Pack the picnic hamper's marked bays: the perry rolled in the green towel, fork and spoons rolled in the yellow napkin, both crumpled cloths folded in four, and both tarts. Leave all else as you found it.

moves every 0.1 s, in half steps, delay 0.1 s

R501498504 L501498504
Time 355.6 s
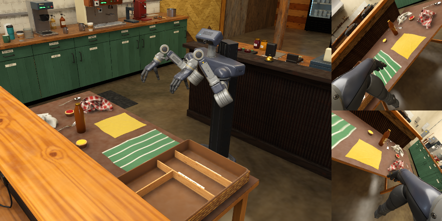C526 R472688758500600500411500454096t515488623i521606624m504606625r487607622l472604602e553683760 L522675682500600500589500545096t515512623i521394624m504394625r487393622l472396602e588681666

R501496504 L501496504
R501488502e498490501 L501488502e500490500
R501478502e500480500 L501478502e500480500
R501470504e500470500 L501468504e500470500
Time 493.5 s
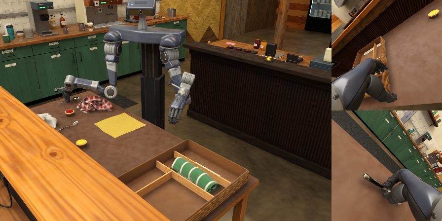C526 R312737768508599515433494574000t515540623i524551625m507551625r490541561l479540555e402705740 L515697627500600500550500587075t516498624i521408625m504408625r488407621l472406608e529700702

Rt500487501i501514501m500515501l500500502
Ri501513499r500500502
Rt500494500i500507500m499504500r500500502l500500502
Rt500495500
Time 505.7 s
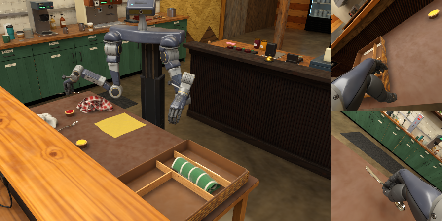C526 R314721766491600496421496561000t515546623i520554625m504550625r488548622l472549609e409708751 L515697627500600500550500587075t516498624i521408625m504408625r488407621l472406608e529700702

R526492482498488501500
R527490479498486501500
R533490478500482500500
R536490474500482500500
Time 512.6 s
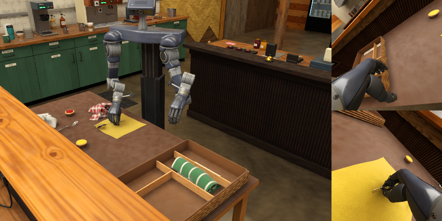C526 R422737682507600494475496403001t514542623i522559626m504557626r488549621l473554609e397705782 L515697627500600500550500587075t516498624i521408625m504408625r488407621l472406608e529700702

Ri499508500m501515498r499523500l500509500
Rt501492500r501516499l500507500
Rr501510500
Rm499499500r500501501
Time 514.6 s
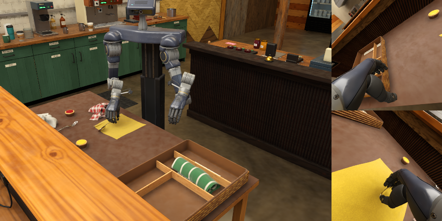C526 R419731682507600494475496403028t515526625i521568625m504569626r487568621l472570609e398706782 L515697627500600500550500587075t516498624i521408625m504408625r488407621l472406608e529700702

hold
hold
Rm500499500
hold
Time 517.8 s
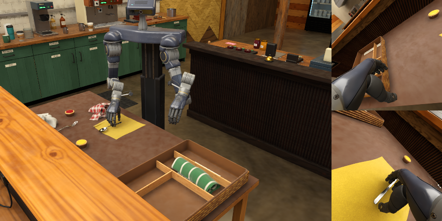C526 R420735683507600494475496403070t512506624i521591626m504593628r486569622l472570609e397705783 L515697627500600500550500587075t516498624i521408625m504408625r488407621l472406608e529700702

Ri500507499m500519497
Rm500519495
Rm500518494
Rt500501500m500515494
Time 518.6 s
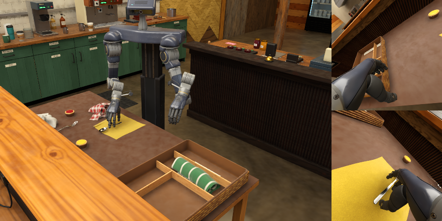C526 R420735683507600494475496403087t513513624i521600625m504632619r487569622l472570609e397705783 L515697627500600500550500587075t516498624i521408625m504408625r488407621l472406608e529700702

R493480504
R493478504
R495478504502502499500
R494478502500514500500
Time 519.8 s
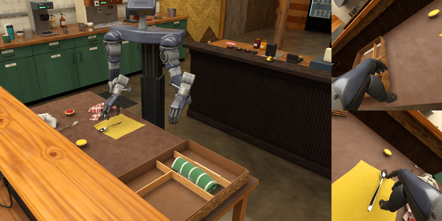C526 R415722682504600491434496425087t513513624i521600625m504632619r487569622l472570609e402708772 L515697627500600500550500587075t516498624i521408625m504408625r488407621l472406608e529700702

hold
hold
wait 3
Rt500497501i501501500m501498500r500499500
Rt501490502i502503500m501492503r501488493l501495499
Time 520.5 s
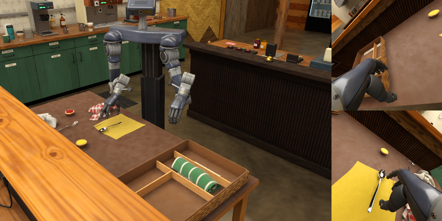C526 R415721682504600491430496429088t513513624i521600625m504632619r487569622l472570609e404708769 L515697627500600500550500587075t516498624i521408625m504408625r488407621l472406608e529700702

Rt502481500i502504499m502484505r502474476l505480489
Rt502479498i502504499m502480505r503473455l507470471
Rm501483503r502485458l505477458
Rr500498472l501490465
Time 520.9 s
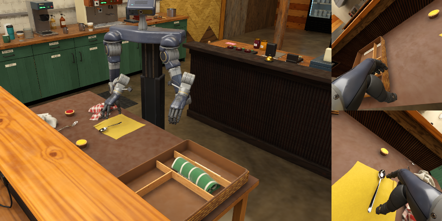C526 R415721682504600491430496429096t515492624i523603625m506612624r490539585l478543588e404708769 L515697627500600500550500587075t516498624i521408625m504408625r488407621l472406608e529700702

Rm500497501r500501492l500499484
Rr500500498
Rr500500498l501500498
Rr500501497
Rt500506501i500497501m500497500l500501497
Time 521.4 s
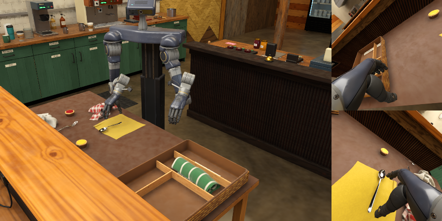C526 R415721682504600491430496429096t515488623i524606624m506607625r490539568l479538562e404708769 L515697627500600500550500587075t516498624i521408625m504408625r488407621l472406608e529700702

R495500497500488500500t500516501i500489501m500489500
R491500492501474502500t500516501i500488501m500488500
R489498491501466504500t500513500i500489500m500488500
R488498489501464502500i500490500m500488500
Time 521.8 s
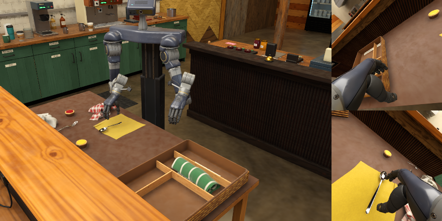C526 R414721681504600492440496420076t515504624i524594626m506595625r490540566l479539560e403708771 L515697627500600500550500587075t516498624i521408625m504408625r488407621l472406608e529700702

R488500489501466502500t500505500i500500499m500499500
R488500489499466502500t501518499i500494500m500494500r500500498l500500498
R490500488501466502500t500502500i500496500m500495500r500501500l501500500
R490498488501466502500i500495500m500495500r500500501
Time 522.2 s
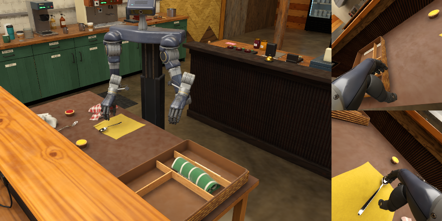C526 R412721678504600494464496407055t515517624i524587626m506587625r490540565l478539559e403708773 L515697627500600500550500587075t516498624i521408625m504408625r488407621l472406608e529700702

R490498488501464502500i500498500m500497500r500500501l500500501
R489500491501464504500
R488500489499466504500
R490500488501466502500
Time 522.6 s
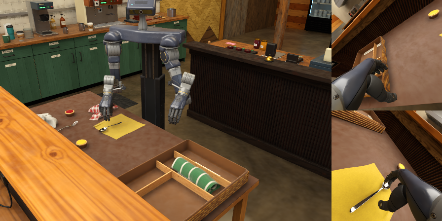C526 R410721675503600496490496401057t515511624i523583626m506583625r490540566l478539560e405708771 L515697627500600500550500587075t516498624i521408625m504408625r488407621l472406608e529700702

R491500490501466502500
R490498488501466502500
R490498488501464502500
R490498488501464502500
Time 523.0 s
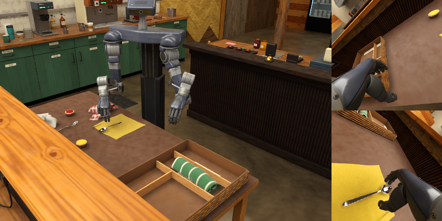C526 R408721671503600498521497402057t515511624i523583626m506583625r490540566l478539560e408708764 L515697627500600500550500587075t516498624i521408625m504408625r488407621l472406608e529700702

R488500489499466504500
R488502489499466504500
R490506488501468502500
R490510488500470500500
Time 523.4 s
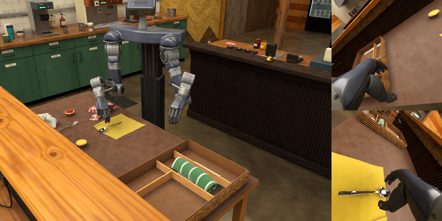C526 R405722668501600498543498410057t515511624i523583626m506583625r490540566l478539560e409708757 L515697627500600500550500587075t516498624i521408625m504408625r488407621l472406608e529700702

R488514489500470500500e507494460
R488514487500472500500
R492514486500472500500
R490516486500472500500
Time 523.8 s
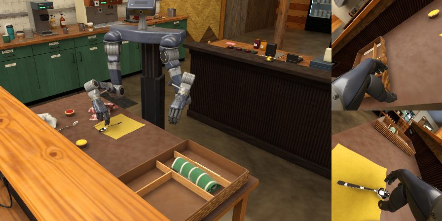C526 R403725665501600498562498421057t515511624i523583626m506583625r490540566l478539560e410707749 L515697627500600500550500587075t516498624i521408625m504408625r488407621l472406608e529700702

R490520488500472500500
R491522490500472500500
R492524494500482500500
R495528497
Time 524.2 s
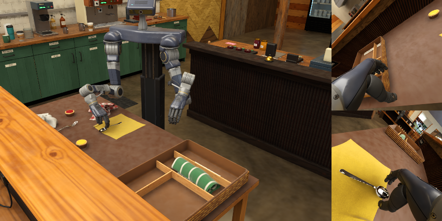C526 R401730662502600499578498437057t515511624i523583626m506583625r490540566l478539560e409705741 L515697627500600500550500587075t516498624i521408625m504408625r488407621l472406608e529700702

R498526499
R499520502
R499514502
R501510502
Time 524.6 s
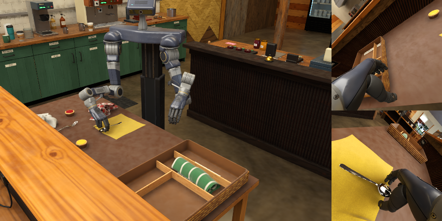C526 R401735662502600499578498437057t515511624i523583626m506583625r490540566l478539560e409705741 L515697627500600500550500587075t516498624i521408625m504408625r488407621l472406608e529700702

hold
hold
R499500502
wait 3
Rt500505500i500495500m500495500
hold
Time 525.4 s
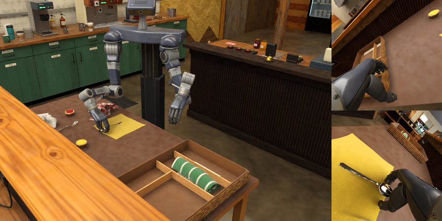C526 R401736662502600499577498437055t515512624i523582626m506582625r490540566l478539560e409705742 L515697627500600500550500587075t516498624i521408625m504408625r488407621l472406608e529700702

Rt500505500i500495500m500495500
Rt500504500i500495500m500495500
Rt500504500i500495500m500495500
Rt500504500i500494500m500495500
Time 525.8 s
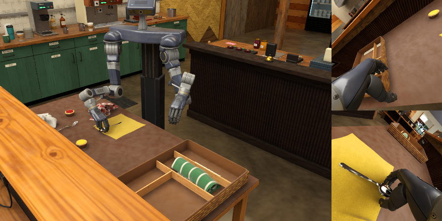C526 R401736662502600499577498437044t515517624i523576626m506575626r490540566l478539560e409705742 L515697627500600500550500587075t516498624i521408625m504408625r488407621l472406608e529700702

Rt500504500i500494500m500495500
Rt500504500i500494500m500495500
Rt500504500i500494500m500495500
Rt500504500i500494500m500495500
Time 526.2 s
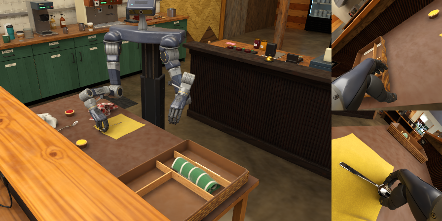C526 R401736662502600499577498437032t515521624i524568626m506568626r490540566l478539560e409705742 L515697627500600500550500587075t516498624i521408625m504408625r488407621l472406608e529700702

Rt500499500i500494500m500494500
Ri500493500m500494500
Ri500493500m500494500
Ri500493500m500494500
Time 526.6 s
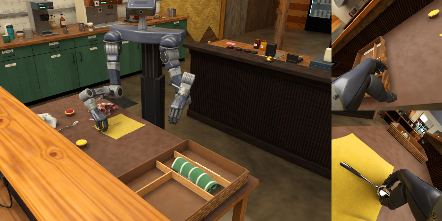C526 R401736662502600499577498437025t515521624i524561626m506562626r490540566l478539560e409705742 L515697627500600500550500587075t516498624i521408625m504408625r488407621l472406608e529700702

Ri500493499m500494499
Ri500493499m500494499
Rm500495500
Ri500499500m500496500
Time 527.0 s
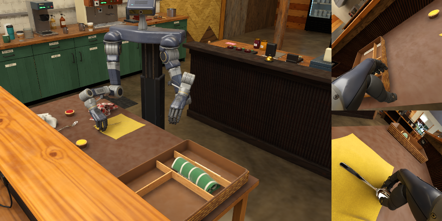C526 R401736662502600499577498437019t515520624i524553626m506554625r490540566l478539560e409705742 L515697627500600500550500587075t516498624i521408625m504408625r488407621l472406608e529700702

Rt500506500i499499500m500501500
Rt501512498i499496498m500499498r500500498l501500498
Rt501516497i498493497m500496497r500500497
Rt501514496r500500497l501500497
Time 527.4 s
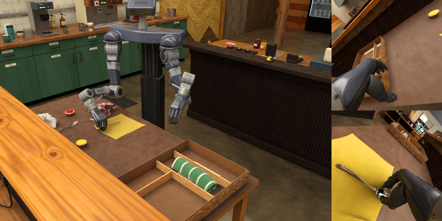C526 R401736662502600499577498437010t515527624i523550625m506552624r490540565l479539559e409705742 L515697627500600500550500587075t516498624i521408625m504408625r488407621l472406608e529700702

Rt501510498i499494499m500495499r500500497
Ri499494499m500496499r500500497l501500497
Rt501507499i499493498m500495499r500500497
Rt501509498i498492497m499494499r500500497l500500498
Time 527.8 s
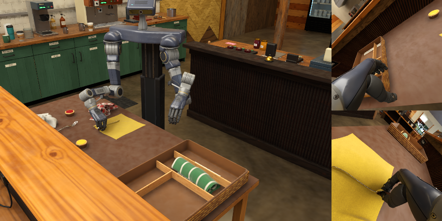C526 R401736662502600499577498437000t516533623i523547625m506549623r490540561l479539555e409705742 L515697627500600500550500587075t516498624i521408625m504408625r488407621l472406608e529700702

Rt501511498r500501497l500500498
R499498502t501512497m499494498l500500498
R499490502r500501498l500501498
R499484502
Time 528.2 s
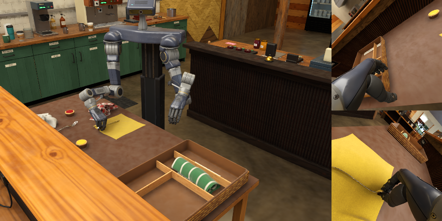C526 R401735662502600499577498437000t515533624i524546624m505547624r490541558l479540553e409705742 L515697627500600500550500587075t516498624i521408625m504408625r488407621l472406608e529700702

R501480502
R501480502r499501499l500501499
R501480502
R499482502
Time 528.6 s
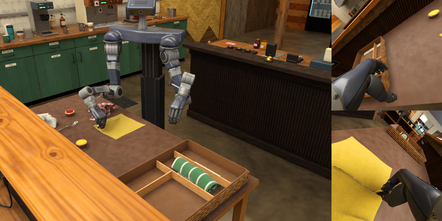C526 R401732662502600499577498437000t515533624i524546624m505547624r490542557l478541552e408705741 L515697627500600500550500587075t516498624i521408625m504408625r488407621l472406608e529700702

Rr500502499
hold
hold
hold
R499498504500502500500
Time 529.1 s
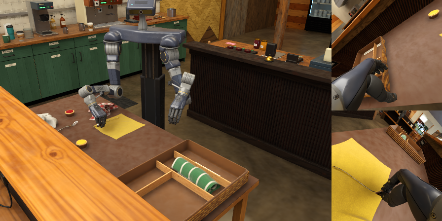C526 R401730662502600499577498437000t515533624i524546624m505547624r490543556l478541551e408705740 L515697627500600500550500587075t516498624i521408625m504408625r488407621l472406608e529700702

R500498506500508500500
R501496510500512500500
R502496512500514500500m500494496
R502496512500516500500
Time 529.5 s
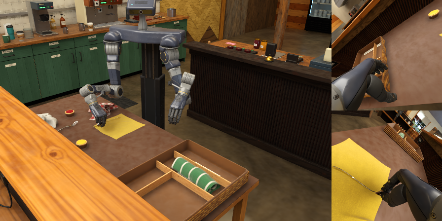C526 R401730663501600499573498432000t515533624i524546624m505547624r490543556l478541551e409705742 L515697627500600500550500587075t516498624i521408625m504408625r488407621l472406608e529700702

R502496514500520500500
R503496516500522500500
R503494518498524501500
R503494518498528501500
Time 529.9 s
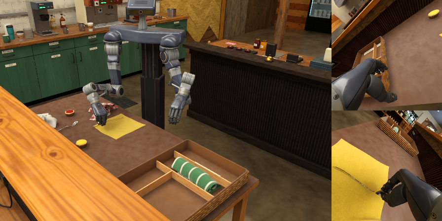C526 R402729666501600499561498421000t515533624i524546624m505547624r490543556l478541551e409707749 L515697627500600500550500587075t516498624i521408625m504408625r488407621l472406608e529700702

R504494520500530500500
R504494520499530498500
R504496522500532500500
R504498522500532500500
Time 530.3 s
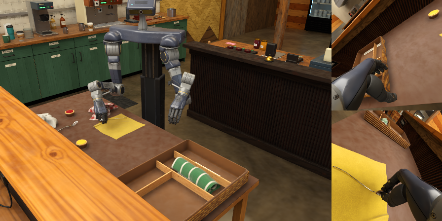C526 R403728670501600498541498409000t515533624i524546624m505547624r490543556l478541551e409708758 L515697627500600500550500587075t516498624i521408625m504408625r488407621l472406608e529700702

R504498522500534500500
R505498524500534500500
R503498524500534500500
R503498524500536500500
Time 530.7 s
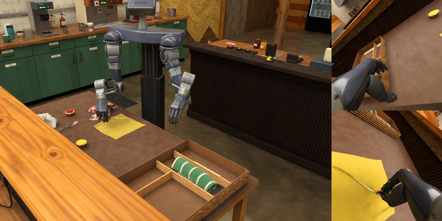C526 R404728674500600498517498401000t515533624i524546624m505547624r490543556l478541551e407708769 L515697627500600500550500587075t516498624i521408625m504408625r488407621l472406608e529700702

R505500524500536500500
R504500522500534500500
R504500522499534498500
R504502522499534498500
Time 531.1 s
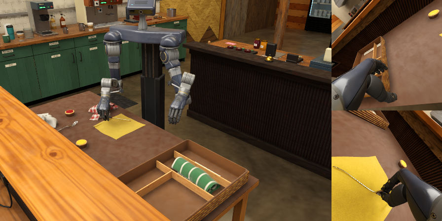C526 R405728679500600498489498401000t515533624i524546624m505547624r490543556l478541551e404707777 L515697627500600500550500587075t516498624i521408625m504408625r488407621l472406608e529700702

R504502522500532500500t502512496i497493496m500493496
R504502522500530500500
R504504520500530500500
R503504518500528500500t501512497i497492497m498495497
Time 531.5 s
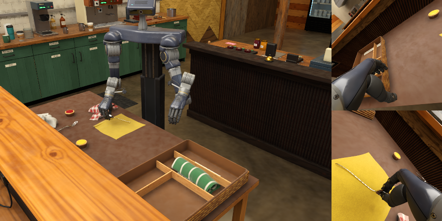C526 R406728683499600498466498406000t516533623i523546624m507546624r490543556l478541551e402706781 L515697627500600500550500587075t516498624i521408625m504408625r488407621l472406608e529700702

R503504518500526500500
R503502516500524500500
R502502514502520499500m499493496
R502502512502518499500
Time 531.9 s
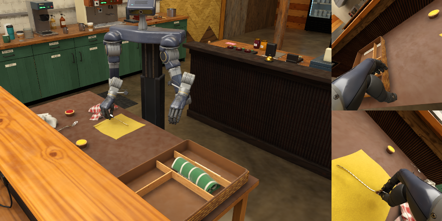C526 R406729687499600498448498415000t516533624i522547624m505546624r490543556l478541551e401706782 L515697627500600500550500587075t516498624i521408625m504408625r488407621l472406608e529700702

R502502512500516500500
R501502510500512500500
R500502506500508500500
R501502504
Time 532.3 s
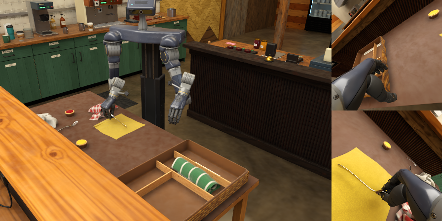C526 R407730688499600499439498421000t516533624i522546624m503545623r490543556l478541551e400706781 L515697627500600500550500587075t516498624i521408625m504408625r488407621l472406608e529700702

R501506504500502500500
R499514504
R499516502
R499516502
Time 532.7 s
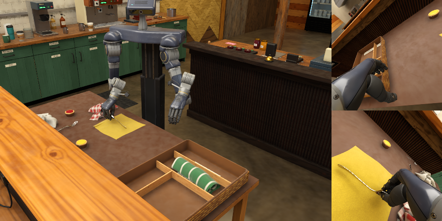C526 R407732689498600499438498422000t516533624i522546624m503545623r490543556l478541551e400706781 L515697627500600500550500587075t516498624i521408625m504408625r488407621l472406608e529700702

R501516502
R501514502t500512496m502493496
R499508502
hold
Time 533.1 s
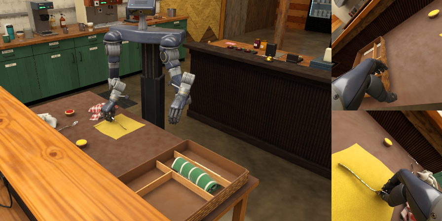C526 R407735689498600499438498422000t515533624i522546624m503545624r490543556l478541551e400706783 L515697627500600500550500587075t516498624i521408625m504408625r488407621l472406608e529700702

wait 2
R498500501t500506499i499496499m501497498
R498500499t500500501i500501500m500499500
Rt500499500i500502500m499501500
Rt500498500i500503501m499503500
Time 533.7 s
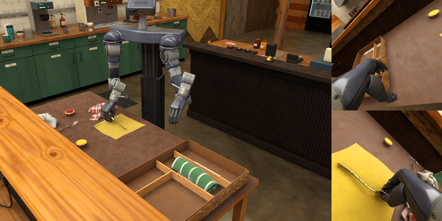C526 R407736689499600499438498422000t515531624i522546624m504546624r490543556l478541551e400706783 L515697627500600500550500587075t516498624i521408625m504408625r488407621l472406608e529700702

Rt500498499i500505501m499504500
Rt500493500i502514501m499513501r500499502l500499502
Rt500485500i501526501m499520501r500496504l501497503
R499496502t500479500i501528500m500524501r500499505l501498505
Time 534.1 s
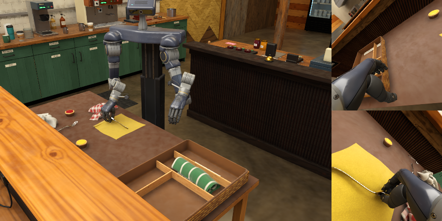C526 R407736688498600499438498422009t515527624i522550626m502552624r490543556l478541552e400706783 L515697627500600500550500587075t516498624i521408625m504408625r488407621l472406608e529700702

R498482501t500482500i500522500m502523501r500499503
R498468501t500490500i501515500m504517501r500501504
R491456498t500498500r500501503l500500502
R482452495t500503500r500500503
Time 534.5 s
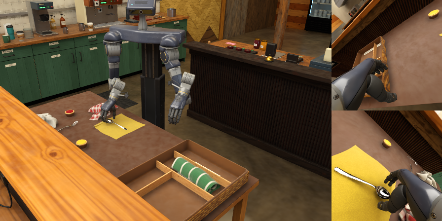C526 R406732688498600499438498422059t515506624i523580626m504580626r490541562l479539556e400706781 L515697627500600500550500587075t516498624i521408625m504408625r488407621l472406608e529700702

R479450494l500500502
R480452496
R487468498m501501500r500499501l500500502
Rr500499501
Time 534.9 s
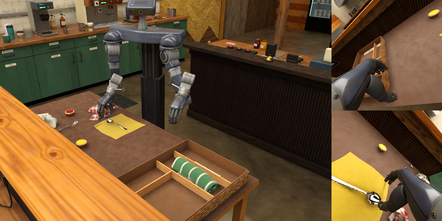C526 R402721687499600499438498422060t515509624i524584626m506584626r490541564l478539559e403707776 L515697627500600500550500587075t516498624i521408625m504408625r488407621l472406608e529700702

hold
Rr500500501
R497500503t500504500i500497500m500496500
R483498499499514498500t500505500i500496500m500494500
R465498494499528498500t500505500i500496500
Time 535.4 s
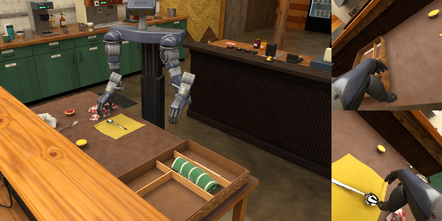C526 R402720686498600499438498422059t515510624i524584626m506584626r490540566l478539560e403708775 L515697627500600500550500587075t516498624i521408625m504408625r488407621l472406608e529700702

R458498492500534500500t500501500i500500499m500499499
R456498492501536502500t501508499i500496499m500496498r500500499l501500499
R456498492500536500500t500502500i500497500m500499500r499500500l501500500
R456498492498536501500t500507499i500496500m500496499r500500499l500500499
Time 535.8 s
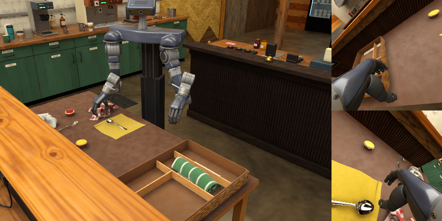C526 R393720685499600499421498439049t515515624i524580625m506579625r490540566l478539560e406708769 L515697627500600500550500587075t516498624i521408625m504408625r488407621l472406608e529700702

R456498492498534501500t500498501i500500501m500500501r500500501l500501500
R456500492500534500500t500498500l500501500
R456498492500536500500l501500500
R456498494500536500500t500499500m500501500
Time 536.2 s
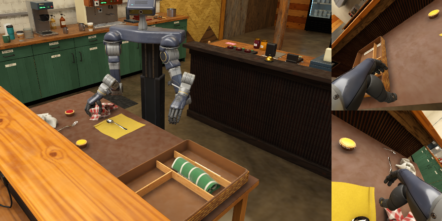C526 R383720682499600499407498463045t515517624i524578626m506577625r490540566l479540559e408708761 L515697627500600500550500587075t516498624i521408625m504408625r488407621l472406608e529700702

R456498494500534500500e514496456
R456498492501534502500
R456498492501534502500
R456498492500536500500
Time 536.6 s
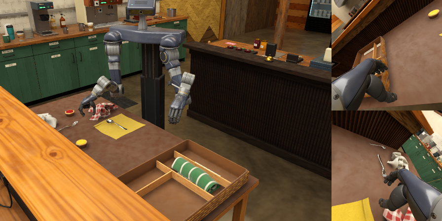C526 R372719680498600500400498493047t515516624i524578626m506578625r490540566l479539559e411707748 L515697627500600500550500587075t516498624i521408625m504408625r488407621l472406608e529700702

R456498494500536500500
R456498494500534500500
R456498492498534501500
R456498492498534501500
